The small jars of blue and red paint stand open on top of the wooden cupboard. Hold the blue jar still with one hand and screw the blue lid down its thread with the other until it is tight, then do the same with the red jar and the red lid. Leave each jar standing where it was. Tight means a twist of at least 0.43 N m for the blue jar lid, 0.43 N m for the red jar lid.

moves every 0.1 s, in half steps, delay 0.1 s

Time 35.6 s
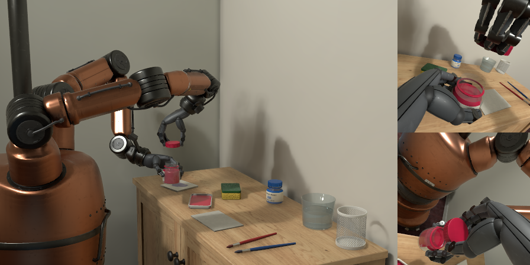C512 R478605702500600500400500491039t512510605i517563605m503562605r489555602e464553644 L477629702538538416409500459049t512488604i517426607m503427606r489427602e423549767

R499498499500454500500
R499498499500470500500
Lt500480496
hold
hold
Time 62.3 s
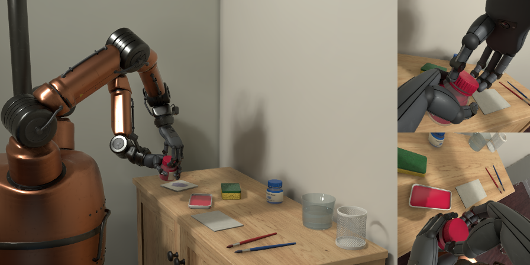C512 R477620706478594526567533434039t513510605i517562606m503562606r490555603e451527648 L477629702538538415409500459033t513480603i518429605m503440602r489432602e423548767

Lt500527501i500478498m500477503r500486500
Lt500517500i500484496m500485501r500490500
Lt500505499i500492496
Li500496498
R500498497495500497500 Lt500499500i500498499
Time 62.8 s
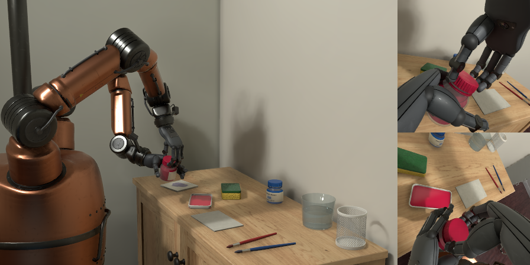C512 R477620706478594526567533434039t513510605i517562606m503562606r490555603e451527648 L477629702538538415409500459079t513504604i518409603m503417605r489417602e423548767

R499498493485500489500 Li500499499
R499496490477500483500 Li500499500
R498496491474500483500 Li500501500
R496498490474500483500 Li500504501
R498498489474500483500 Li500508501
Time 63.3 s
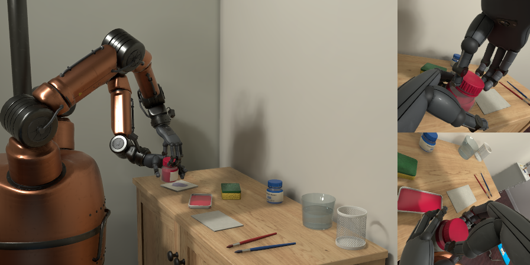C512 R477620703493600504570508429039t513510605i517562606m503561606r490555603e446528656 L477629702538538415409500459076t512504604i518412604m503417605r489417602e423548767

R498498491481490488500 Li500506501
R500498497492470494500
R501500499499448499500
R501498499503432500500t502533491i500479494m500488495
R500498500503422500500
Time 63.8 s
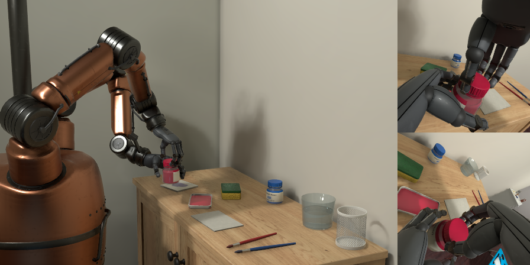C512 R477620702497600498593502464039t513510605i518562606m503561606r490555603e444524655 L477629702538538415409500459074t513504604i517417605m503417605r489417602e423548767

R501498501504420502500e501464453
R500498503503420503500
R500498500501422501500
R499498501503430500500
R500498500503442500500
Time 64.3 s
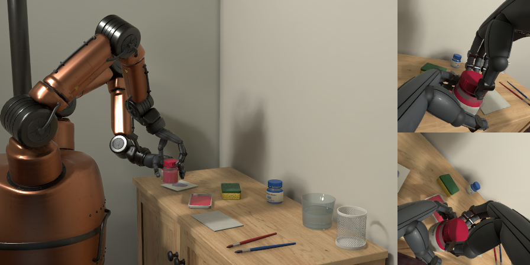C512 R477620703497600498596503528039t513510605i519562606m503561605r490555603e446517642 L477629702538538415409500459074t513504604i517417605m503417605r489417602e423548767

R500498500501460501500
R500498500500482500500
hold
hold
hold
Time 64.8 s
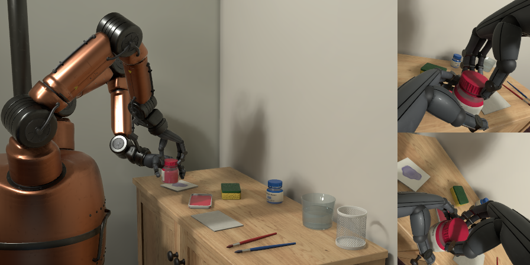C512 R477620703497600498589503545039t513510605i519562606m503561605r490555603e447517639 L477629702538538415409500459074t513504604i517417605m503417605r489417602e423548767

hold
Lt500494500i500506500m500506500r500505500
hold
Lt500494500i500506500m500506500r500505500
Lt500494500i500506500m500506500r500505500
Lt500494500i500506500m500505500r500505500
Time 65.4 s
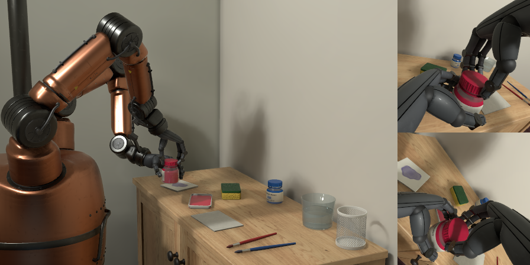C512 R477620703497600498589504545039t513510605i519562606m503561605r490555603e447517639 L477629702538538415409500459060t513497604i517425605m503424605r489423602e423548767

Lt500494500i500506500m500505500r500505500
Lt500495500i500506500m500505500r500505500
Lt500499500i500506500m500505500r500505500
Lt500495500i500503500m500501500r500506500
Lt501485499i500506500m500502500r500505500
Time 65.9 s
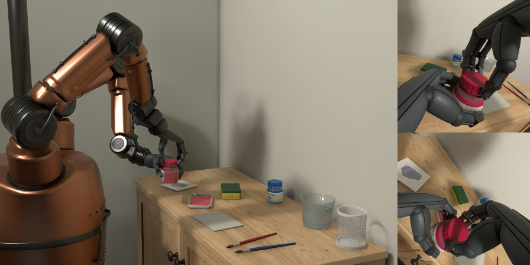C512 R477620703497600498589504545039t513510605i519562606m503561605r490555603e447517639 L478629702538538415409500459051t513493604i517431605m503429605r489431602e423548767

Lt501476497i500510499m500504499
Lt501475496i500512499m500506499
Lt501475496i500514499m500508499
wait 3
Rt501517498i498489498m501494499
Rt500499500i500499500m500499500
Rt500498500i500502500m500502500r500502500
Rt500496500i501504500m500504500r500505500
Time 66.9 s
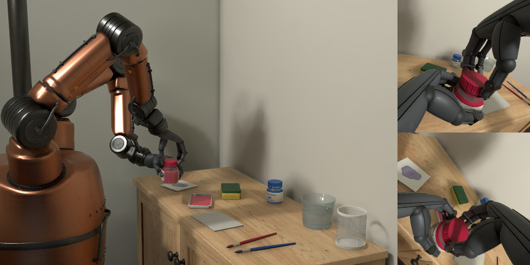C512 R477620703497600498589504545042t513508605i519563606m503562606r490555603e447517639 L477629702538538415409500459048t513491605i518432606m503430605r489431602e423548767

Rt500493499i500511499m500511499r500512500
Rt500489499i500515499m500516499r500518500
Rt500493500i499511500m500512500
Rt500498500i499505500r500513499
hold
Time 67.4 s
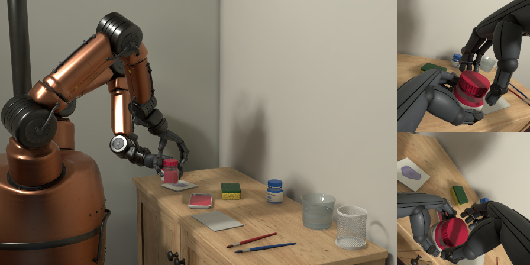C512 R477620703497600498589504545068t513498604i518579606m503578606r490574603e447517639 L477629702538538415409500459048t513491605i518432606m503430605r489431602e423549767

Rt500502500
R500486500
R501462501
R501444501
R499440501
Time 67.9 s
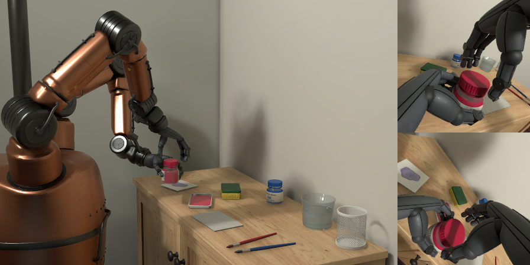C512 R478615703497600498589503545066t513500604i518578605m503579606r490579602e444513636 L477629702538538415409500459048t513491605i518432606m503430605r489431602e423549767

R500454500
R500478500
hold
hold
L509500522500492500500
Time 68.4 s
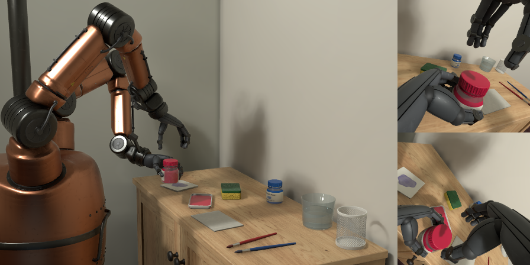C512 R478607703497600498589503545066t513500604i518578605m503579606r490579602e442510634 L477629702538538415409500459048t513491605i518432606m503430605r489431602e423549767

L519500545500484500500
L529498565501476499500
L535498578501470499500
L538498587501466499500
L537500590500466500500
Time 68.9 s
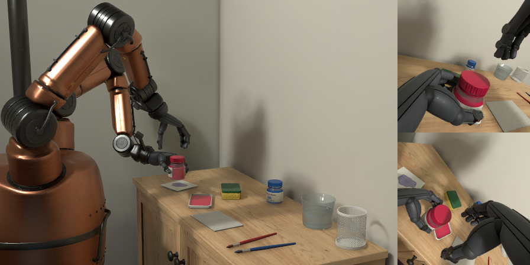C512 R478607703497600498589503545066t513500604i518578605m503579606r490579602e442510634 L486629720556538427421501439048t513491605i518432606m503430605r489431602e419547768

L539500591500466500500
L539502591503466500500
L537508590503466500500
L535512590501466499500
L530518588501466499500
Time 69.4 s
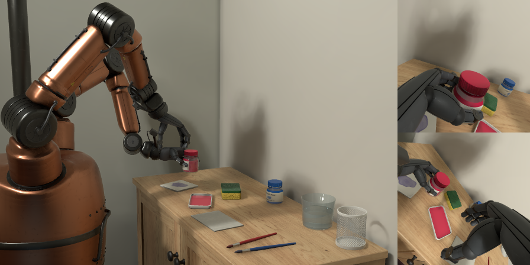C512 R478607703497600498589503545066t513500604i518578605m503579606r490579602e442510634 L496631743575538445441501420048t513491605i518432606m503430605r489431602e419548769

L526524586501464499500
L526528586501464501500
L526530586501464501500
L524532583503464500500
L521532575501464499500
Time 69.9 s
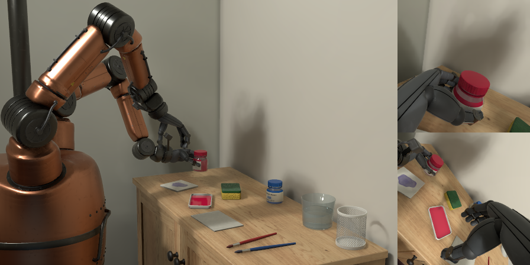C512 R478607703497600498589503545066t513500604i518578605m503579606r490579602e442510634 L504639770589538476473502404048t513491605i518432606m503430605r489431602e422557770

L519532563501470499500
L514530552500478500500
L509530537501488501500
L507528523t500476495i499513498m501507499r501504499
L504524510
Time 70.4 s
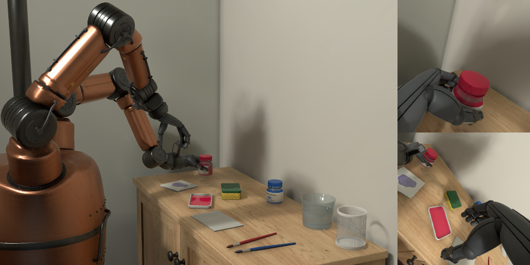C512 R478607703497600498589503545066t513500604i518578605m503579606r490579602e442510634 L508647783592538491490502401048t513491605i518432606m503430605r489431602e425567769

L501516504
L499510501
hold
hold
hold
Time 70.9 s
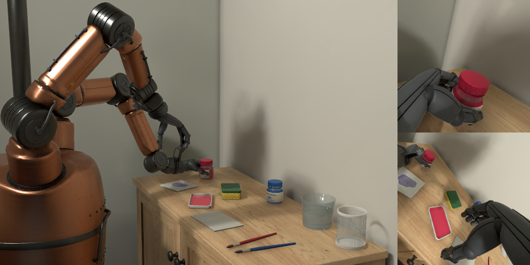C512 R477607703497600498589503545066t513500604i518578605m503579606r490579602e442510634 L508650784592538492490503401048t513491604i517432605m504429605r490431602e425569769

Lt500482498i499510499m500505500r500503500
Lt500494500i500503500m500502500r500501500
Lt500501500i500499500m500499500r500499500
Lt500503500i500497500m500497500r500497500
L500500497t500504500i500495500m500495500r500495500
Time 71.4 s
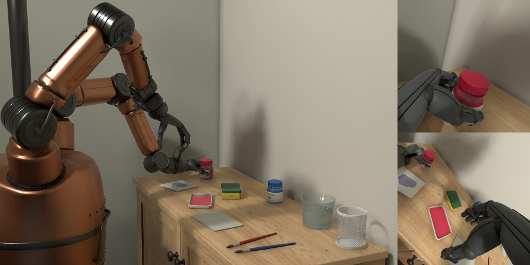C512 R478607703497600498589503545066t513500604i518578605m503579606r490579602e442510634 L508650784592539492490503401051t513493604i518430605m504428605r490430602e425569769

Lt499516499i500483499m500484500r500487500
Lt500516499r500484500
Lt500512499
Lt500504500
Li500499500
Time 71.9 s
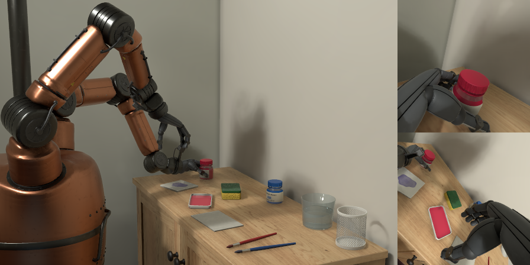C512 R478607703497600498589503545066t513500604i518578605m503579606r490579602e442510634 L508650784592539491490502401081t513509604i518413605m504413605r490413602e426569769

hold
hold
hold
hold
L500496500
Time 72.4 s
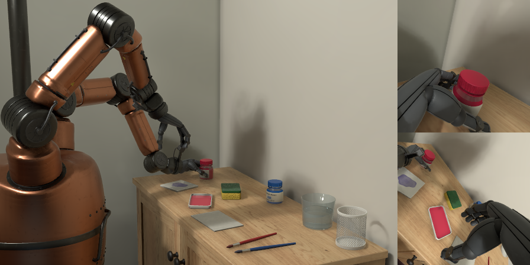C512 R478607703497600498589503545066t513500604i518578605m503579606r490579602e442510634 L508650784592539492490503401081t513509603i518412605m504412605r490412602e426569769

L497480500
L494458500
L489436499
L486424499
L482418500
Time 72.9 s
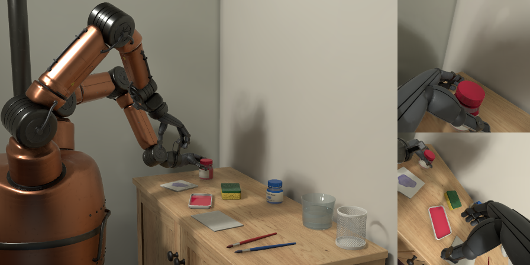C512 R478607703497600498589504545066t513500604i518578605m503579606r490579602e442510634 L507640784592539491490503401081t513509603i518412605m504412605r490412602e423557769

L474420501
L464432502
L459446505
L459460505
L466470504
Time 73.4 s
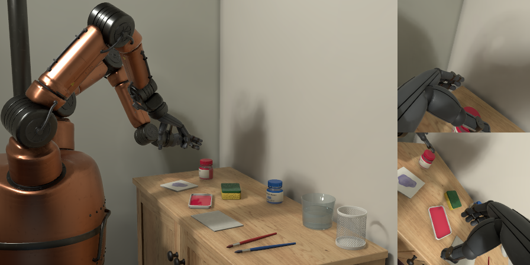C512 R478607703497600498589504545066t513500604i518578605m503579606r490579602e442510634 L497621785592539491490503401081t513509603i518412605m504412605r490412602e414540768

L480482502
hold
hold
hold
hold
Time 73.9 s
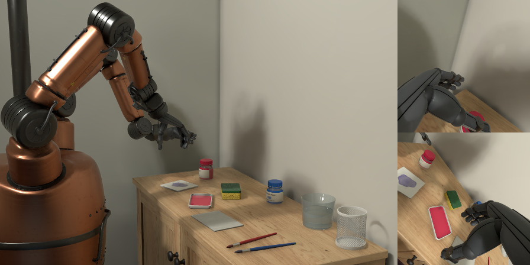C512 R478607703497600498589503545066t513500604i518578605m503579606r490579602e442510634 L495619785592539491489503401081t513509603i518412605m504412605r490412602e412538768

hold
hold
hold
hold
hold
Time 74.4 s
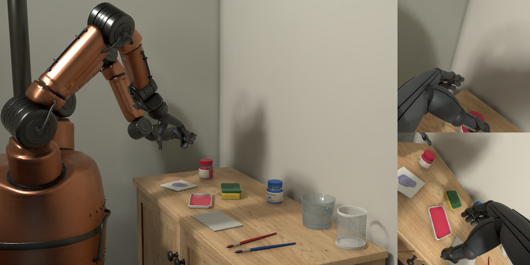C512 R478607703497600498589503545066t513500604i518578605m503579606r490579602e442510634 L495619785592539491489503401081t513509603i518412605m504412605r490412602e412538768

done
